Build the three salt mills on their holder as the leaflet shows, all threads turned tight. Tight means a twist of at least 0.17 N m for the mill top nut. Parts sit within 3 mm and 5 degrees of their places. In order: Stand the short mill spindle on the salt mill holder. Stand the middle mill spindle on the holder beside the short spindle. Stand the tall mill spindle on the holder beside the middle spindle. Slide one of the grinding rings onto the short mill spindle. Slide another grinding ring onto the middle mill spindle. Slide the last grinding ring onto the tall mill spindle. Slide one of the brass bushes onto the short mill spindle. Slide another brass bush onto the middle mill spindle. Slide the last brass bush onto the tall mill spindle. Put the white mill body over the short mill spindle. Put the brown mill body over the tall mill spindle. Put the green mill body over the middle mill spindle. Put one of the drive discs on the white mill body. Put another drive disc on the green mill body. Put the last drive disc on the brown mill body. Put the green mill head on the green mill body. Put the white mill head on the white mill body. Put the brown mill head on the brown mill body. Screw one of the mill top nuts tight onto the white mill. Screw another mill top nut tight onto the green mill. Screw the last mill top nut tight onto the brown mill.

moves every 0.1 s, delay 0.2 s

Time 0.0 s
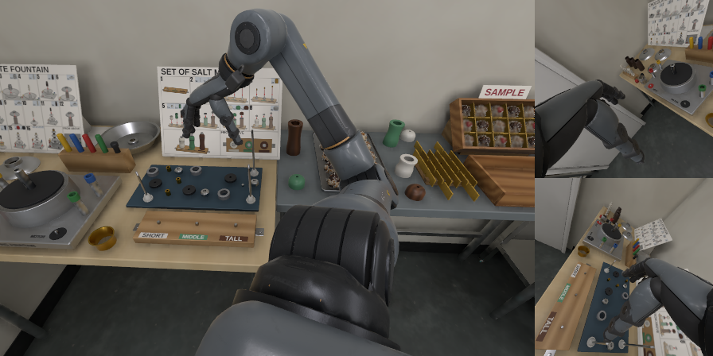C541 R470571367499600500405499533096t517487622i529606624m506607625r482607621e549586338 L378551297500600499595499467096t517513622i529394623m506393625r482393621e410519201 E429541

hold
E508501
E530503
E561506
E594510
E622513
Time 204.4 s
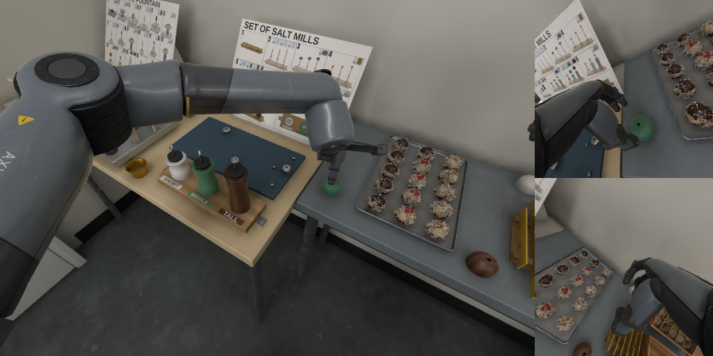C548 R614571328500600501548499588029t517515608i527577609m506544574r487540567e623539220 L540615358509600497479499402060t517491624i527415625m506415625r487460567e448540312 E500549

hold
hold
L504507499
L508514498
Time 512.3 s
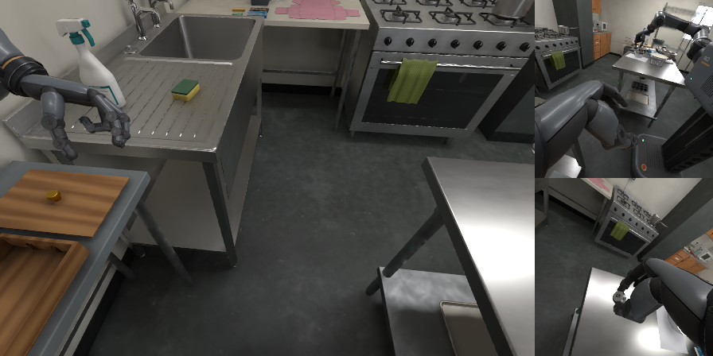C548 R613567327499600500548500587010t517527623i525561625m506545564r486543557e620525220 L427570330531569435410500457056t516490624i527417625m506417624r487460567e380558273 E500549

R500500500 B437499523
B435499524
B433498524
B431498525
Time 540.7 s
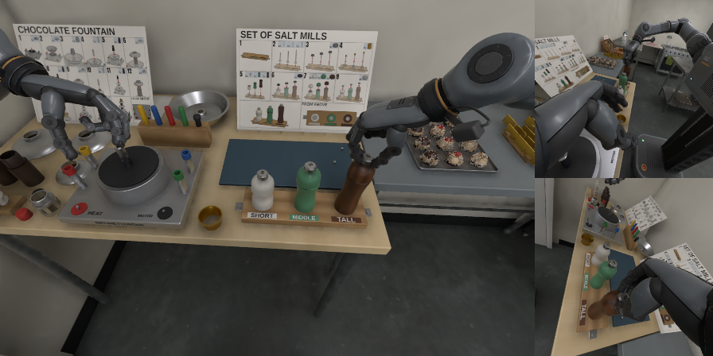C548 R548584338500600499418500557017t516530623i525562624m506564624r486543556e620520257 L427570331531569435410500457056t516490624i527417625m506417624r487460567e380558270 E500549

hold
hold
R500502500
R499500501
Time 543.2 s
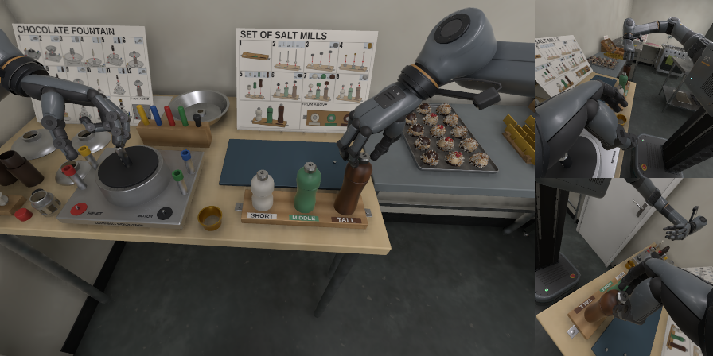C548 R547584339498600500407499463031t517523623i526571625m506571625r487541563e613524276 L427570331531569435410500457056t516490624i527417625m506417624r487460567e380558269 E500549

R500500500500447499500e466495533
R500500500501447499500
R500499501501446499500
R500500501501446498500e473493516
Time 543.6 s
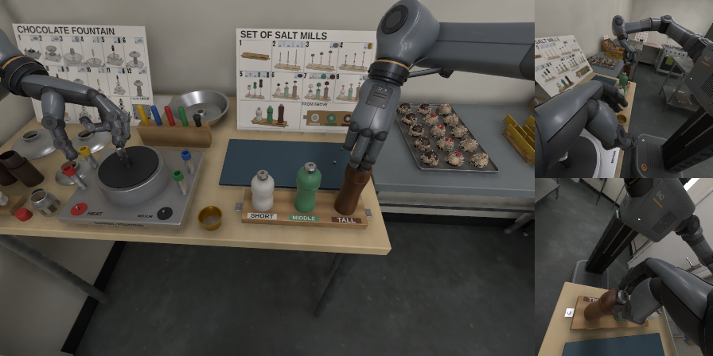C548 R547584339498600500462499407032t517523623i526571625m506571625r487540566e601524291 L427571331531569435410500457056t516490624i527417625m506417624r487460567e380558269 E500549

R499499501501446498500e475486510
R499499501501446498500e476475503
R500499501502446499500e481470496
R500499500502446499500e487471491
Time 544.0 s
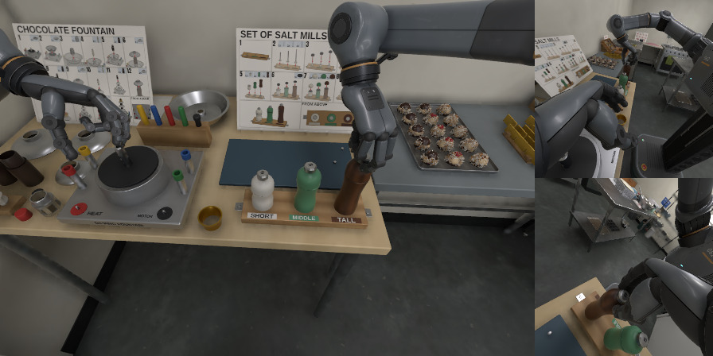C548 R546584340498600499541500409032t517523623i526571625m506571625r487540566e589521298 L427570331531569435410500457056t516490624i527417625m506417624r487460567e380558269 E500549

R500499500501447499500
R500499500501447499500
R500499500501446500500e513485482
R500499500501446500500
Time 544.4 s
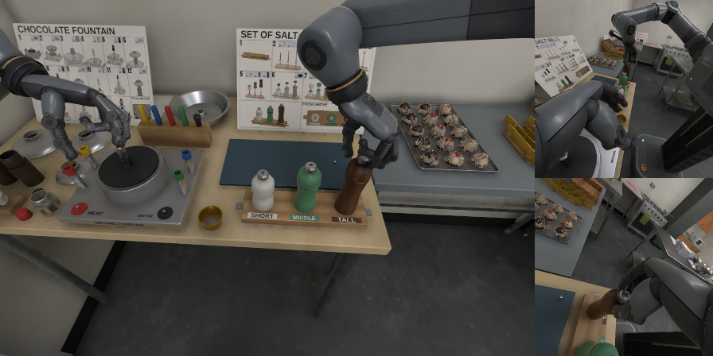C548 R546584340499600499594501467032t517523623i526571625m506571625r487540566e585510296 L427570331531569435410500457056t516490624i527417625m506417624r487460567e380558270 E500549

R500499499501447500500
R500499498501447500500
R500499499501447500500
R501500499501447500500
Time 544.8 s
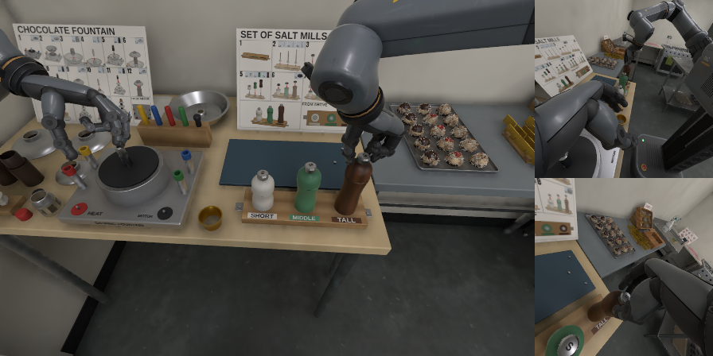C548 R546584340499600500589501546032t517523623i526571625m506571625r487540566e593505287 L427570331532569435410500457056t516490624i527417625m506417624r487460567e380558270 E500549

R501500498501447501500
R501500498500447501500
R501500499500451501500
R501500499500455501500
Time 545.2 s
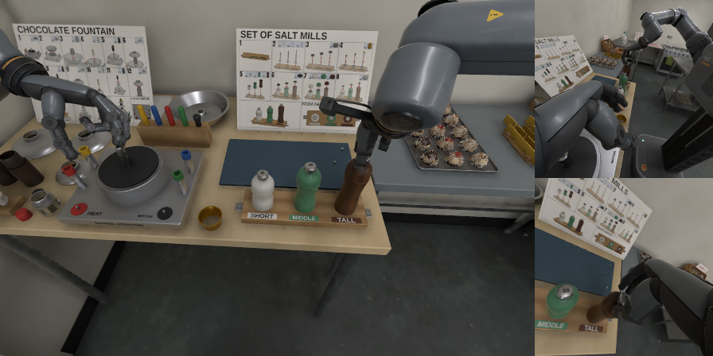C548 R546584339500600500528500596032t517523623i526571625m506571625r487540566e610510271 L427570331532569435410500457056t516490624i527417625m506417624r487460567e380558269 E500549

R501500500501464501500
R502500501501481501500
hold
hold
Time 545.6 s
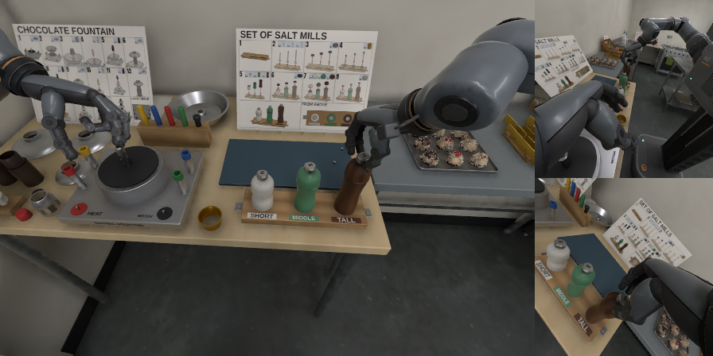C548 R546584339500600501469499595032t517523623i526571625m506571625r487540566e619519258 L427570331531569435410500457056t516490624i527417625m506417624r487460567e379558269 E500549

hold
R501501500t500504500i500496500m500496500
Ri500495500m500495500
R501501501t500504500m500495500
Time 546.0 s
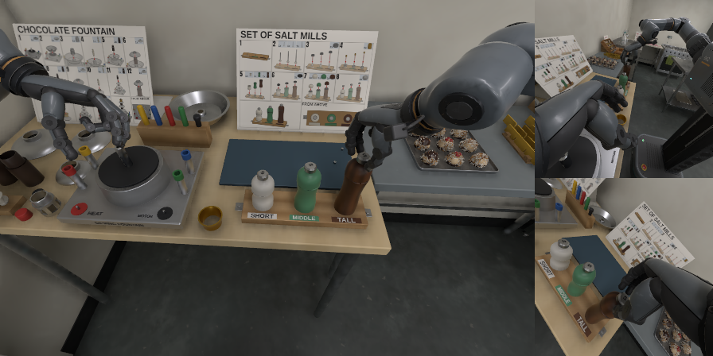C548 R546584339500600501467499595031t517523623i526570625m506570625r487540566e620520257 L427570331531569435410500457056t516490624i527417625m506417624r487460567e380558269 E500549

R501501501500501500500t500504500i500495500m500495500
R500500500i500496500m500496500
Rt500503500
Rt500504499i500498499m500498499
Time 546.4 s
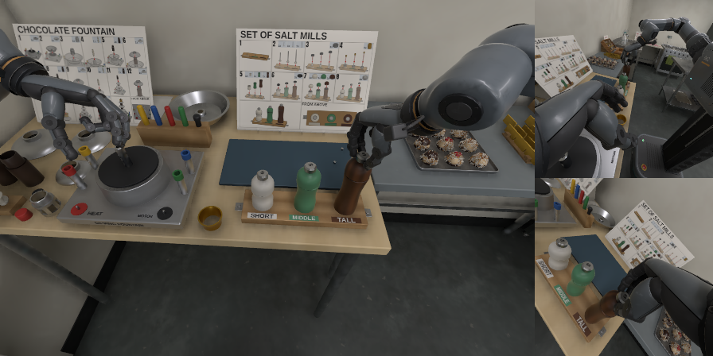C548 R547585339499600501468499595021t517528623i525565625m506564625r487540566e620520258 L427570331531569435410500457056t516490624i527417625m506417624r487460567e380558269 E500549

R500500500500504500500t501514496i500494498m500494497r500500498
R500500500499519500500t502521493i499490497m500491496r500500497e494491508
R499500500500534500500t502519494i499491497
R498499501500544500500i499490497r500500497
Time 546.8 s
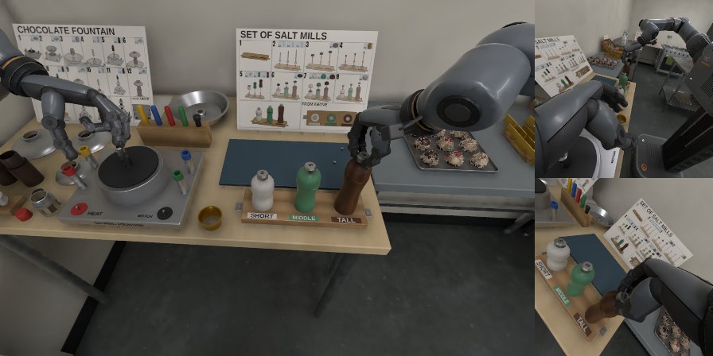C548 R546585339499600500474500597017t517529623i525563624m506562624r487540565e619519258 L427570331531569435410500457056t516490624i527417625m506417624r487460567e379558269 E500549

R498499502500550500500t502517495i499491497r500500497e471476538
R499500502500554499500t503516495
R500499502500554499500i499492498r500500497
R499499501500554499500t503515496m500493498e459488540
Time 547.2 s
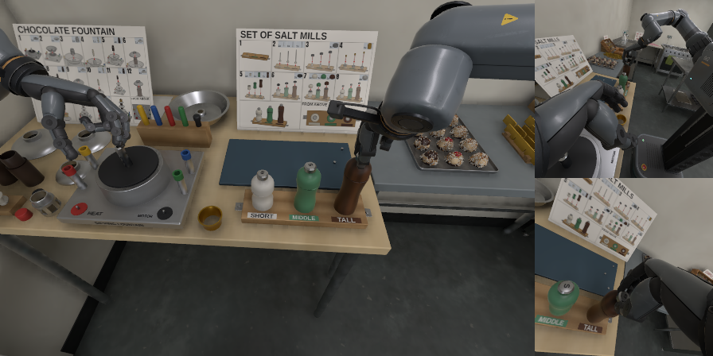C548 R546585340498600500540501591016t516530623i525563624m506562624r487540561e612512269 L427570331531569435410500457056t516490624i527417625m506417624r487460567e380558270 E500549

R500500501499554499500r500501497
R500500501499554500500t502514496i499493498
R500500500499554500500t502513496r500501498e471505526
R501500500499554500500t502512497i500494498m500494498r500501499
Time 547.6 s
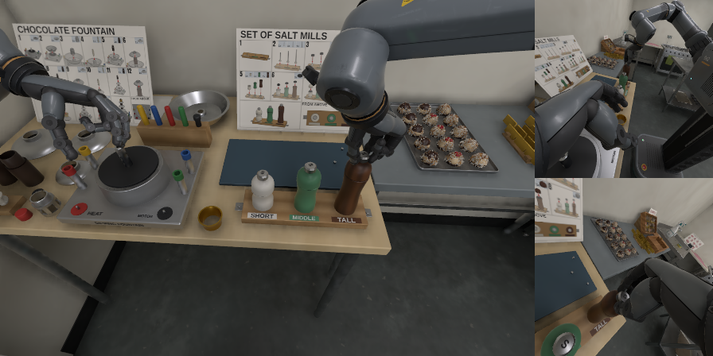C548 R547585340499600501594501534017t517529623i525563625m506562624r487541558e596507285 L427570331531569435410500457056t516490624i527417625m506417624r487460567e380558269 E500549

R501500500499554500500m500495498r500501499
R501500500499554500500t502511497r500501499
R501501500500554500500e497514510
R501501500500554500500i500495499
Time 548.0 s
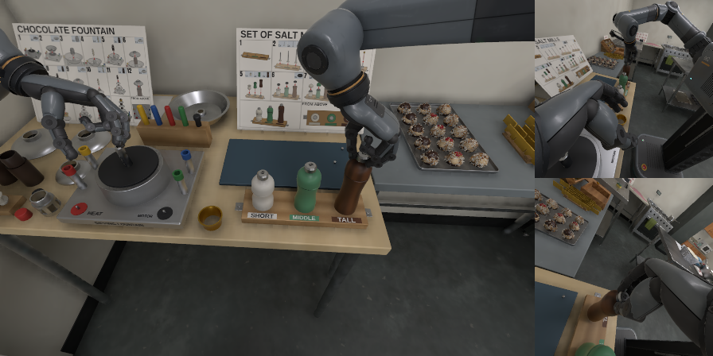C548 R547585340499600501589501455017t517529623i525563624m506562624r487542557e586510295 L427570331531569435410500457056t516490624i527417625m506417624r487460567e380558269 E500549

R501500499499554501500
R502501499499554501500e515510496
R502501500500554501500
R501500500500554501500
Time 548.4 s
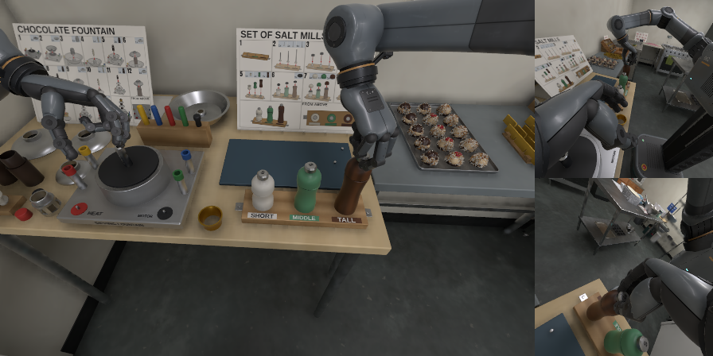C548 R547585340500600500529501404017t517529623i525563625m506562624r486543556e587517298 L427570331531569435410500457056t516490624i527417625m506417624r487460567e380558269 E500549

R501500499500554501500
R501501499500554501500e531500474
R501501499500554501500
R500500499500554501500
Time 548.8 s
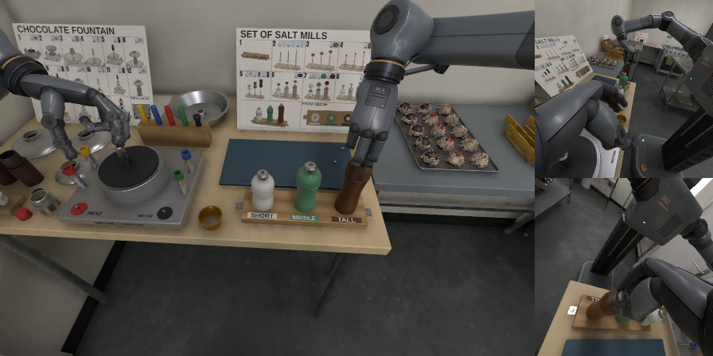C548 R547585340500600500451500413017t517529623i525563625m506562624r486543556e597519292 L427570331532569435410500457056t516490624i527417625m506417624r487460567e380558269 E500549

R500500499500554501500
R500501499500554501500e527497457
R500501499501554501500
R499500499501552500500e520504460
